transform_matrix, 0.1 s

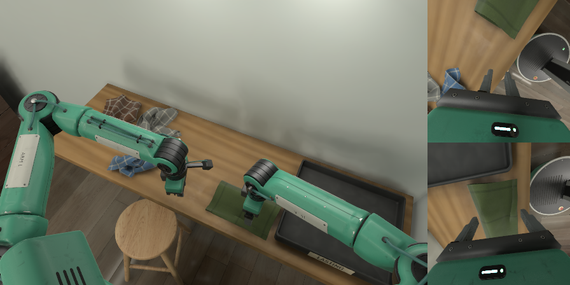R 532 -137 79, 7 0 -100, -100 -2 -7, 98. L 478 93 96, 7 0 -100, -94 -35 -7, 27. Base. Camera 133 -191 927, 53 26 -80, 44 -90 0
right matrix: 0.018 -0.997 0.072 0.532 -1.000 -0.018 -0.001 -0.137 0.003 -0.072 -0.997 0.079; gripper: 0.098
left matrix: 0.345 -0.936 0.073 0.478 -0.938 -0.346 0.000 0.093 0.025 -0.069 -0.997 0.096; gripper: 0.027
base: 0.000 0.000 0.000

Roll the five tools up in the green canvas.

right matrix: 0.018 -0.999 0.031 0.553 -1.000 -0.018 -0.002 -0.116 0.003 -0.031 -1.000 0.075; gripper: 0.103
left matrix: 0.449 -0.893 0.029 0.492 -0.893 -0.449 -0.001 0.120 0.014 -0.026 -1.000 0.105
